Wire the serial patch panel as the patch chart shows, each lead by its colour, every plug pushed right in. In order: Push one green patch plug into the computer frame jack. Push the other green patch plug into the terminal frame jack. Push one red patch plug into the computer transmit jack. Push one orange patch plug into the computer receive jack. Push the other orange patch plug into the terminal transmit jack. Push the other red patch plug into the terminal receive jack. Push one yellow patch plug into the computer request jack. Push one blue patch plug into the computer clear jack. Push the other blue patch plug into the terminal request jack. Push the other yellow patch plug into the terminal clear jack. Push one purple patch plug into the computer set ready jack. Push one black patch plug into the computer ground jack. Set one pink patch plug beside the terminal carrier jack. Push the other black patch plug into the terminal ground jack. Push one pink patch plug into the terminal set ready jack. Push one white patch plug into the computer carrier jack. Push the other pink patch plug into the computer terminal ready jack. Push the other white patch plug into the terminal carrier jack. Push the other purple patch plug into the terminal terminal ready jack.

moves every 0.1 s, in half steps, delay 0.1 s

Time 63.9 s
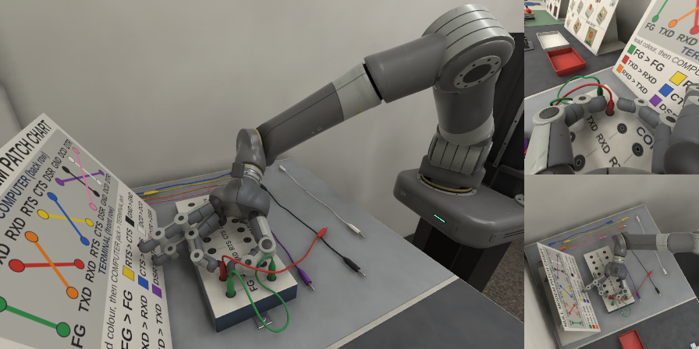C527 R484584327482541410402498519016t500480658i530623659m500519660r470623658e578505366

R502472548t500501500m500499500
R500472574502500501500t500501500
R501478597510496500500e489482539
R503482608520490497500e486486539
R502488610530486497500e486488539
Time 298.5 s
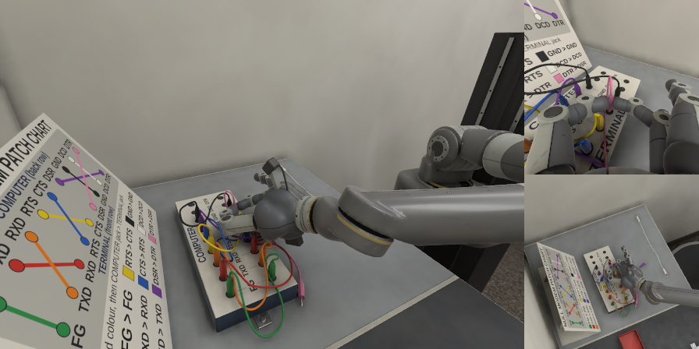C527 R487582367428535560563497578003t500484659i530597675m500511661r470597675e634543322

R503512500
R501516498
R500516500
R500520500e501518496
R501522498e504522495
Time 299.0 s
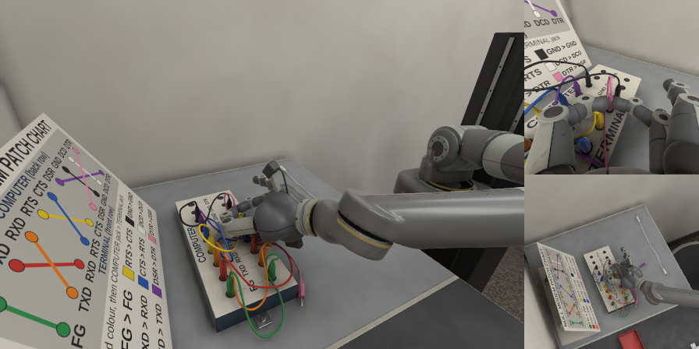C527 R487583367428535560563497578003t500484659i530595676m500510661r470595676e634544322

R504526498e502518497
R503530500e500516497
R502526501
R503528502
R503528500
R500528497
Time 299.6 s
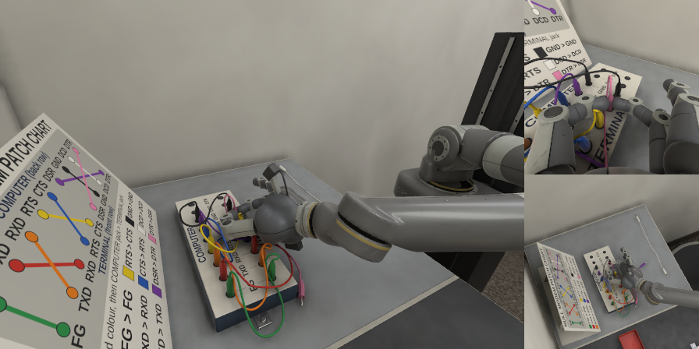C527 R487585367428535559563498578002t500484659i530595676m500510661r470595676e634547321

hold
R501526498
R503526500
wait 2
R503516500t500522484i500503499m500467474r500502499
R503506500t500513491i500513493m500481486r500513493
